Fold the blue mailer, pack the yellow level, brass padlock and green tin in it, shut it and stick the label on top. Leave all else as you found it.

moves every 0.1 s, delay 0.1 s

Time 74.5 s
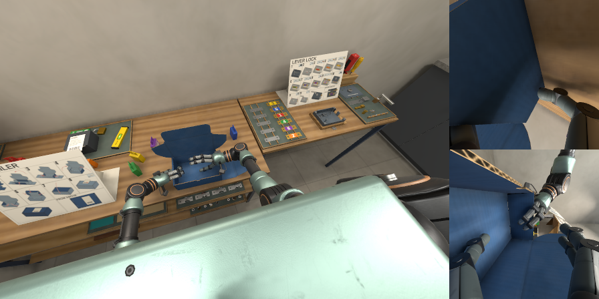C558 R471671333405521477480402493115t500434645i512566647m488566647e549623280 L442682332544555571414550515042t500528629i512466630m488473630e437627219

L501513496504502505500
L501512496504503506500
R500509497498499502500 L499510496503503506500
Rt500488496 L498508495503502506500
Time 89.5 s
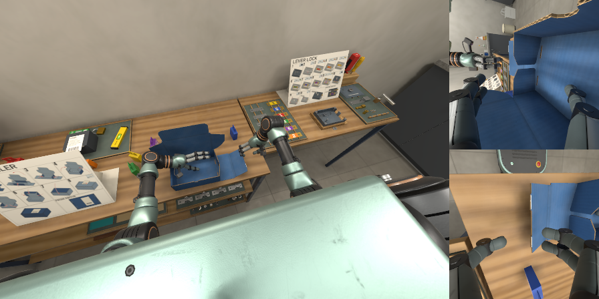C559 R537672350470595493407469478052t500465633i512534634m488534634e574623277 L477669335587545521457590489126t500580643i512429647m488429647e444623248

Lt500501499
Lt500497501
Lt500494502
Lt500490505
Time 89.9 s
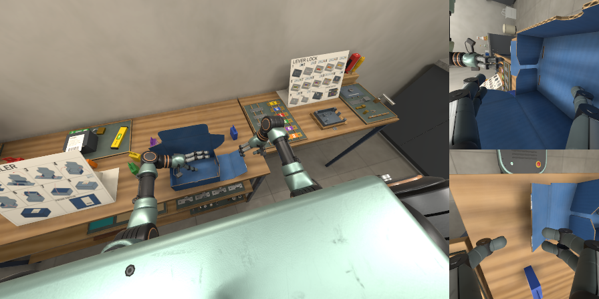C559 R538672349470595493407470478052t500465633i512534634m488534634e575623276 L477668335587544521457590489126t500585640i512429647m488429647e444623248

R500499499 L500498498t500490505
Lt500492503
hold
hold
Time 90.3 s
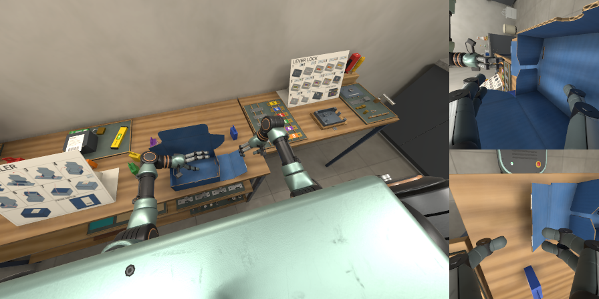C559 R538672349470595493407470478052t500465633i512534634m488534634e575623276 L477667335587544521457590489126t500574645i512429647m488429647e444624247

hold
hold
B499505500
B498517500
B496529500
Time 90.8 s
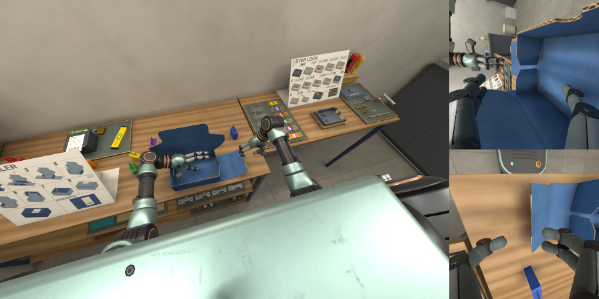C559 R537672349470595493407469478052t500465633i512534634m488534634e574623276 L476668334587544521457590489125t500572645i512429647m488429647e444623247

B496531500
B497522500
hold
hold
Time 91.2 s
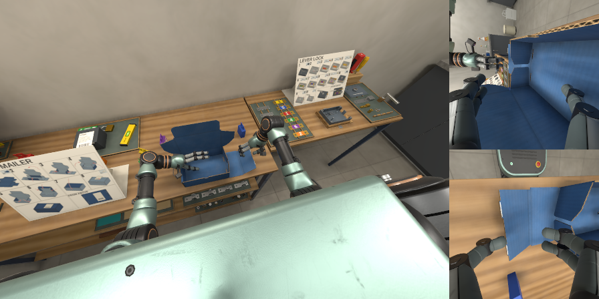C558 R539671350471596493407470478052t500465633i512534634m488534634e578623278 L478667335588543521458590489125t500572645i512429647m488429647e448624249

hold
hold
hold
hold
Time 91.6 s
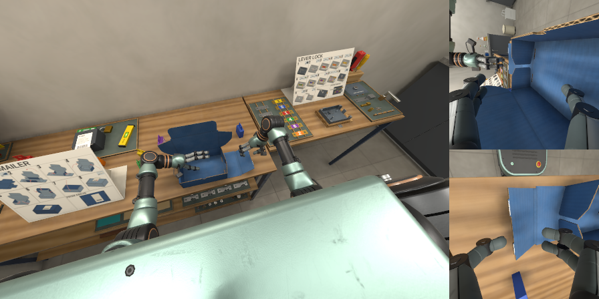C559 R537672349470595493407469478052t500465633i512534634m488534634e573623276 L476667334587544521457590489125t500572645i512429647m488429647e443623247

hold
hold
hold
hold
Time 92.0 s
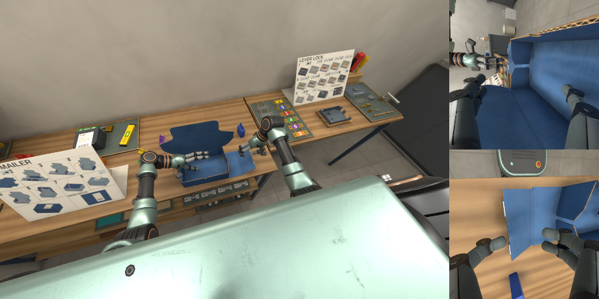C559 R538672349470595493407470478052t500465633i512534634m488534634e575623276 L477667335588544521458590489125t500572645i512429647m488429647e445624247

R502508496 L502505496
R502516493 L502510494501500500500
R500522493499500501500 L501512494
R495521496500500502500 L500509497
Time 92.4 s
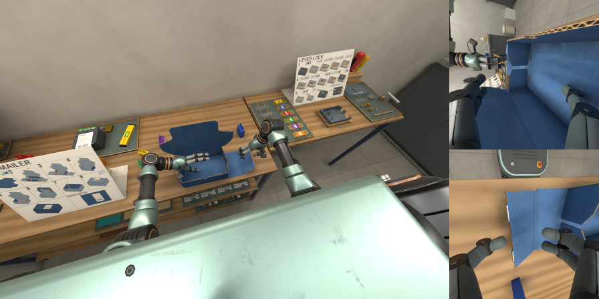C559 R538677348470595493407469478052t500465633i512534634m488534634e575623275 L477670333587544521457590490125t500571645i512429647m488429647e445624247

R490517497499500505500 L500506499
R486513496498500507500 L501505499t500504500
R484510497498500509500 L502503499t500507499
R481506496498500510500 Lt500509498
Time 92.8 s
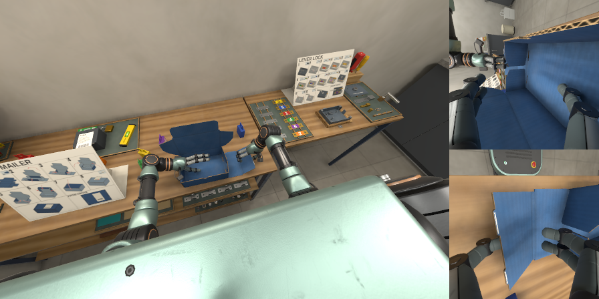C559 R534684347463592491410462479052t500465633i512534634m488534634e573624275 L477672334587545521457589490119t500566647i512429647m488429647e445624247

R481493495498500510500 Lt500510497
R481480495498500510500 Lt500511497
R483472495498500508500 Lt500512496
R486469496499500507500t500498503i500502503m500502503 Lt500513495
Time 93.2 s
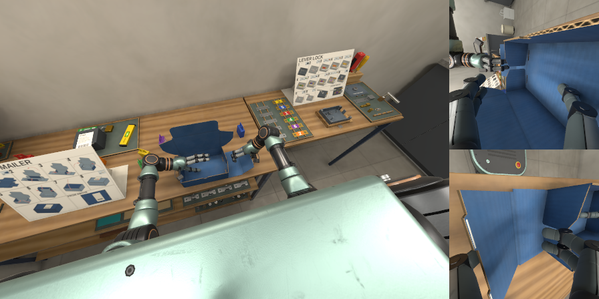C559 R525680345450586488417449480053t500464633i512534634m488534634e572624275 L477671334587545521456589490120t500566648i512429647m488429647e445624247

R486469496499500506500 Lt500514495
R484470496498500506500t500498504i500504505m500504505 Lt500514495
R481471496498500507500t500499504 Lt500515494
R480473495498500507500t500501502i500503504m500503504 Lt500515494
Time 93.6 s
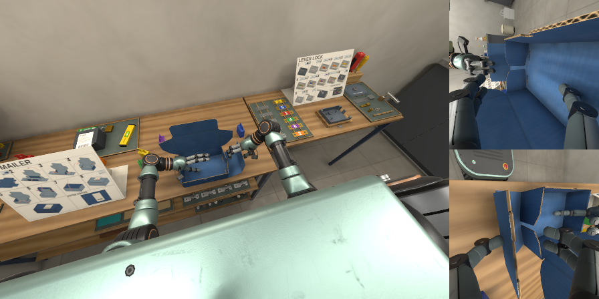C559 R519667343443581486421441481062t500459637i512538638m488538638e572624274 L477671334587545521456589490121t500568647i512429647m488429647e444624247

R477476494498500506500t500501503i500503504m500503504 Lt500516493
R474480494498500506500t500503501i500502504 Lt500516493
R472484494499500506500t500502504i500503505m500503505 Lt500517493
R470488493499500506500t500504503
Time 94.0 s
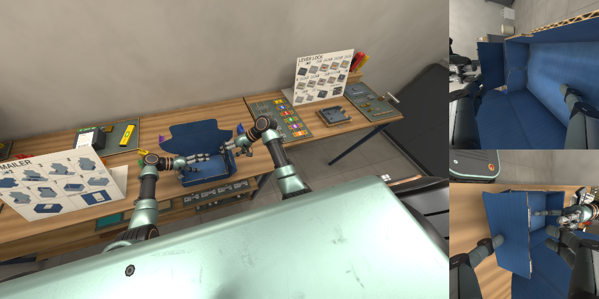C559 R509657341436575485427434483066t500459640i512542643m488542643e568625274 L477671334587544521457590490122t500569646i512429647m488429647e444624248

R469491492499500506500t500501504i500503503m500503503 Lt500517493
R473494493499500505500i500502501 Lt500517493
R499496500499500505500t500495502i500504500m500504500 Lt500518493
R527499506499500504500t500495501i500503500m500503500 Lt500518492
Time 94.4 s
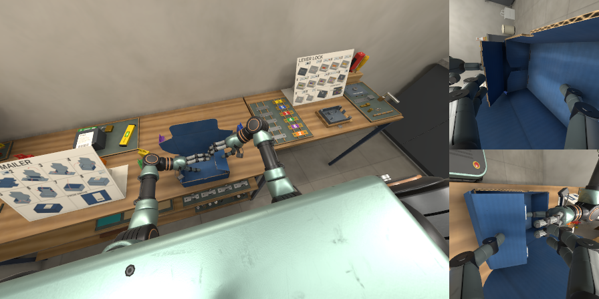C559 R497654338430570484432428484069t500459645i512545647m488546646e559625272 L477671334587544521457590490123t500569646i512429647m488429647e445624248

R544506510t500490501i500505500m500505500 Lt500519492
R543514510500500499500t500492501i500502500m500502500
R536523509500500497500t500489500i500505500m500505500 Lt500519492
R527529507500500497500i500503500m500503500
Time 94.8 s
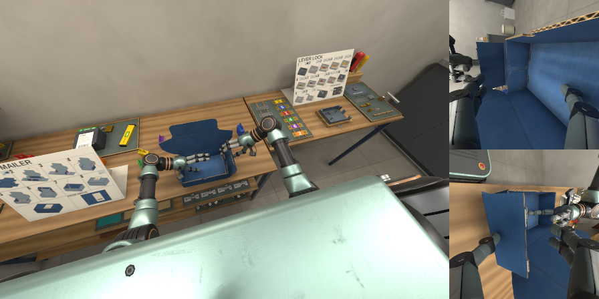C559 R513657342429569483433427484082t500450646i512549646m488549646e573624275 L477671334587544521457590490124t500570646i512429647m488429647e444624248

R515531504500500499500t500492500i500506500m500506500 Lt500519491
R504529501500500502500t500499500i500503500m500503500
R490517497499500506500t500497500i500506500m500506500 Lt500520491
R481502495498500510500 Lt500520491
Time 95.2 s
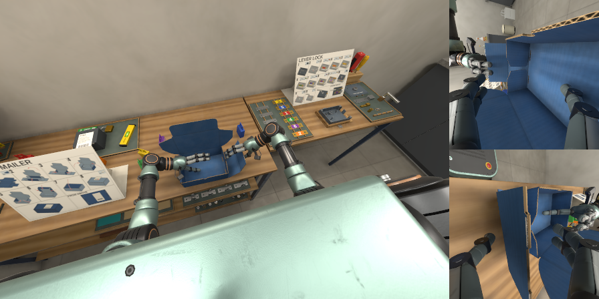C559 R519670344429568483434427484095t500443646i512554647m488554647e577623276 L477671334587544521457590490124t500570646i512429647m488429647e444624248

R481488496497500514500 Lt500520491
R486479497496500517500t500498500i500502500m500502500
R489477497496500518500t500497500i500503500m500503500 Lt500521490
R489481497496500518500
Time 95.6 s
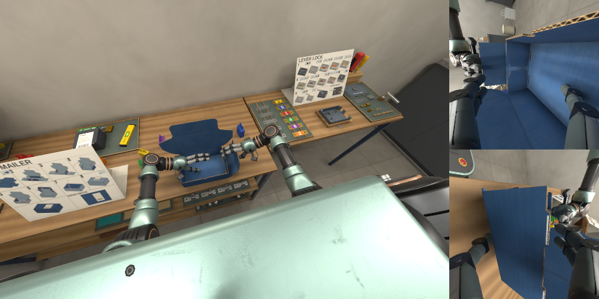C559 R512664342416550480451414488103t500439646i512559647m488559647e576623277 L477671334587544521457590490124t500571646i512429647m488429647e445624248

R488486497496500518500
R487491497496500517500t500503500m500499500
R491496498497500511500t500509501i500496501m500496501 Lt500521490
R496501499t500511501i500494501m500494501
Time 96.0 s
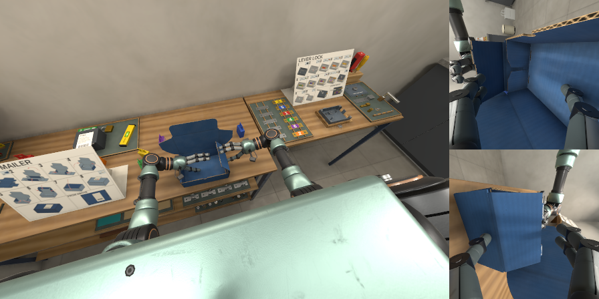C559 R507659341406527478474404494107t500436645i512560647m488560647e575623278 L477671334587544521457590490124t500571646i512429647m488429647e444624248

R498503499500500500500t500511501i500494501
R498503499t500510501i500496500m500496500
R497503499500500499500t500510501i500496500m500496500
R497504499500500499500t500510501i500496500m500495500 Lt500522490
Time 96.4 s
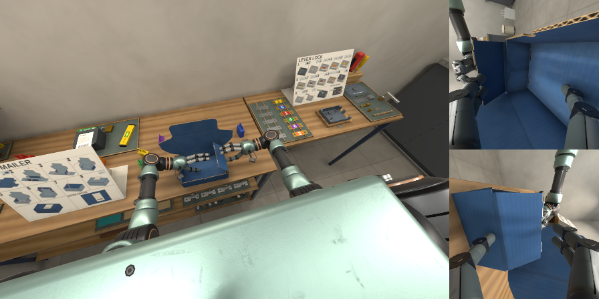C559 R507660341406527478474404494094t500443646i512554648m488554647e574623278 L477671334587544521457590490125t500571646i512429647m488429647e444624248

R496504499500500499500t500511500i500494500m500494500
R496504499t500512500i500493500m500494500
R495504499500500500500t500512500i500493500m500493500 Lt500521488
R495504499500500500500t500514499i500492499m500492499
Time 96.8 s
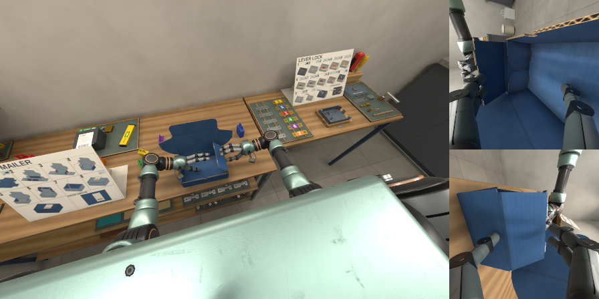C559 R507662341407529478472404493080t500451646i512547647m488548647e573623279 L477670334587544521457590490125t500572647i512429647m488429647e444624248

R495504499500500500500t500514499i500492499m500491499
R494504498500500500500t500516498i500491499m500491499
R494503498500500500500t500517497i500490499m500490499 Lt500521489
R494503498500500500500t500516496i500491499m500491499
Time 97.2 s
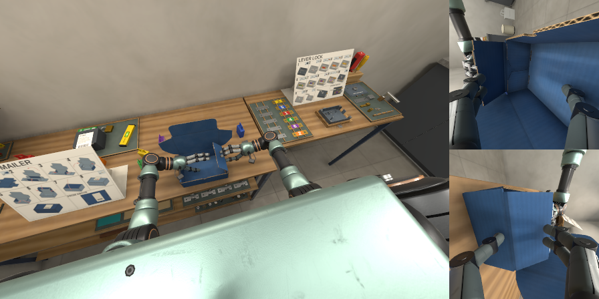C559 R507664341407530478470405493061t500459645i512538646m488537646e573623278 L477670334587545521457589490126t500572645i512429647m488429647e444624248

R494502498500500500500t500514496i500493499
R494502499t500512496i500495499m500495499
R495501499t500511496i500496498m500496498 Lt500520491
Rt500510497 L499508497t500519491
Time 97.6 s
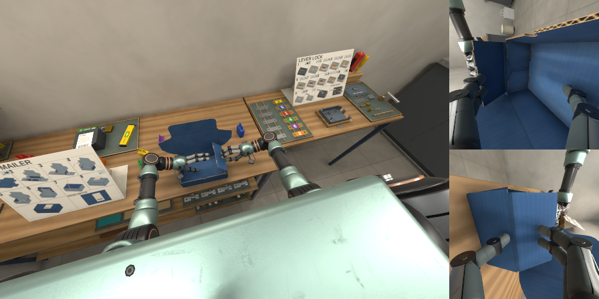C559 R506666341408531478469405493043t500469641i512529645m488529645e572623279 L477670334587545521456589490126t500573644i512429647m488429647e444624248

Rt500509497i500497498m500497498 Lt500519492
Rt500509497
Rt500509497i500498499m500498499
Rt500509497i500498499m500498499 Lt500519491
Rt500508497i500498499m500498499
Rt500508497i500498499m500498499 Lt500519491
Ri500498499m500498499
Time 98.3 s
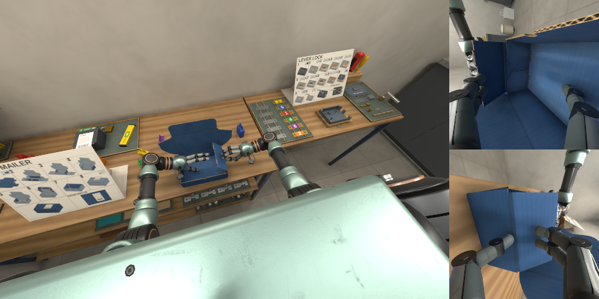C559 R506666341407531478470405493031t500476638i512524642m488524642e572623279 L477670334587545521456589490126t500572646i512429647m488429647e444624248

Rt500507497i500498499m500498499
Rt500507497i500498499m500498499
Rt500507497i500497499m500498499 Lt500519490
R496499499m500497499
Rt500506498i500498499 Lt500518490
